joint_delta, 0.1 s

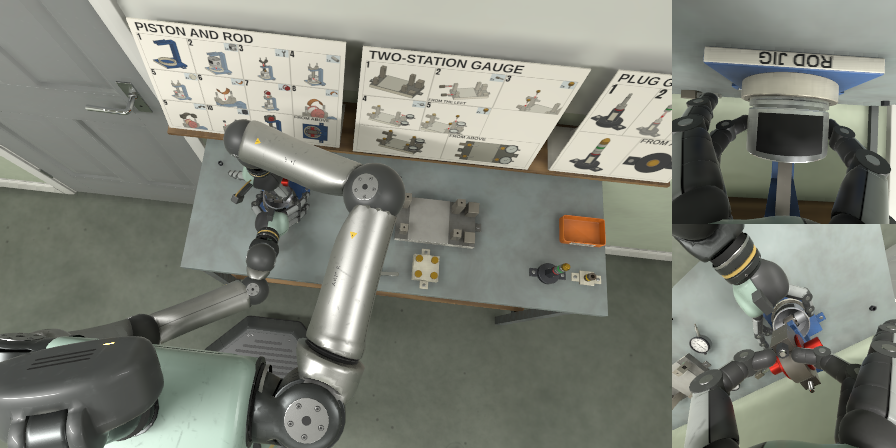R joints 103 15 -112 93 -70 12 105, 536 -56 215, 0 1 -100, 48 88 1, 14, tips 0 -17 129, 23 100 132, 0 15 131, -23 99 132. L joints 10 -3 -61 81 56 -35 -84, 568 -60 55, 87 -2 -50, 2 100 1, 77, tips 0 52 145, 23 -78 145, 0 -43 144, -23 -77 145. Torso joints 849. Base. Camera 160 -266 1307, 27 3 -96, 11 -99 0

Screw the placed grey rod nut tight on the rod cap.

R528491462511537522288500t500499500i500504496m500500500r500504496 L500500500502501499498485t500485500i500499500m500521496r500500500 B500500500
